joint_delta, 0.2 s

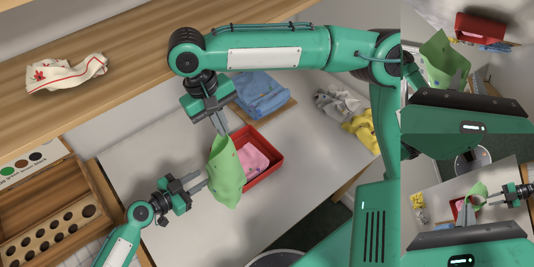R joints 143 -2 -112 68 158 -111 69, 445 61 418, -31 -17 -93, 7 98 -20, 2. L joints 77 69 -79 126 149 -32 -67, 473 122 185, 9 -97 -21, 100 9 0, 28. Torso joints 473. Base. Camera 134 279 938, 52 -26 -81, -53 -84 -7

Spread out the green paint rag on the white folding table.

R500500500499500499500498 L506484490502484518514500 B500500500
